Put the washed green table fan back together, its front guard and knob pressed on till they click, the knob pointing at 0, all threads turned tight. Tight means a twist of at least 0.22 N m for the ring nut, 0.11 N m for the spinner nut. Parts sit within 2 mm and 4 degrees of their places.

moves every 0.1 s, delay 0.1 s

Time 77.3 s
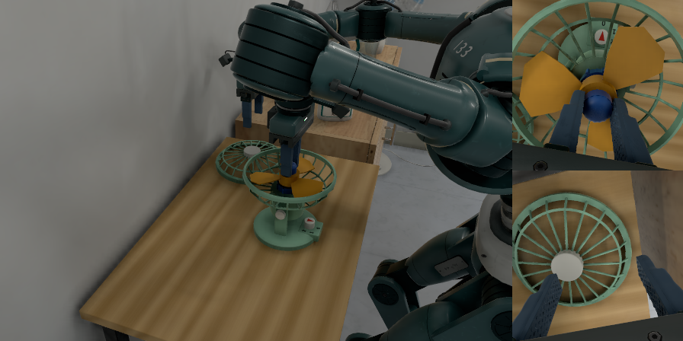C534 R500634505500600500533500595074e572575524 L518621429499600500457499410026e506540360

L501500500500561500500
L501500501500561500500
L501500500500561500500
L501500500500561500500e498506498
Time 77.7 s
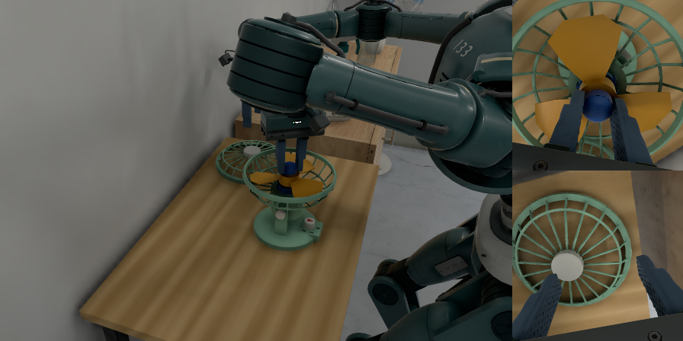C534 R500634505500600500533500595074e572575524 L518621429499600500401499488026e505543359

L501500500500560500500
L501500501500561500500e499504499
L501500501500560499500
L501500500500561499500
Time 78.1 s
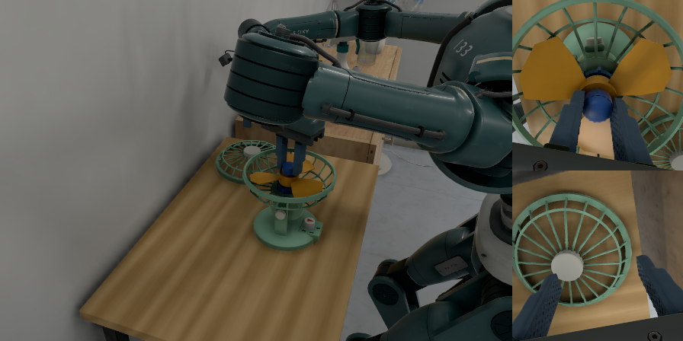C534 R500634505500600500533500595074e572575524 L518621429498600500429499570026e505546358

L501500500500561500500e499504499
L501500500500560500500
L501500500500560499500
L501500500500561499500e499504500
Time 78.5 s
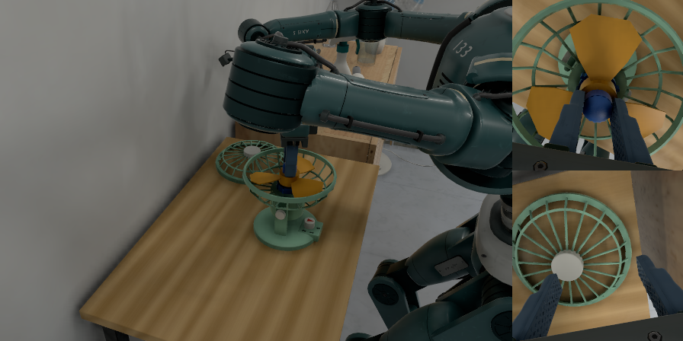C534 R500634505500600500533500595074e572575524 L517621429498600500510500600026e504548358

L501500500500560500500
L501500500500560500500
L501500500500561500500e499505499
L501500500500557500500
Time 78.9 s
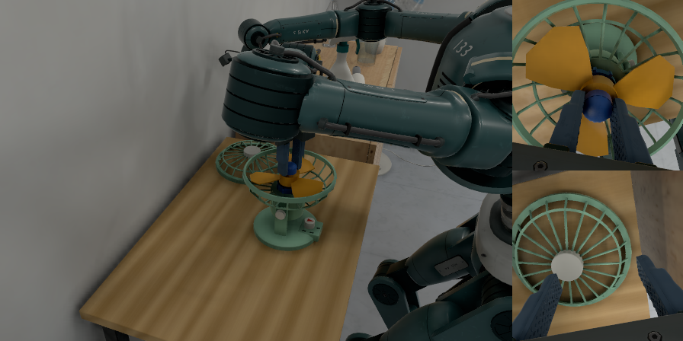C534 R500634505500600500533500595074e572575524 L517622429499600500584501555026e503551357

L501500500500536500500
L501500500500508500521
L501500500500477500500e501496501
L501500500500453500500
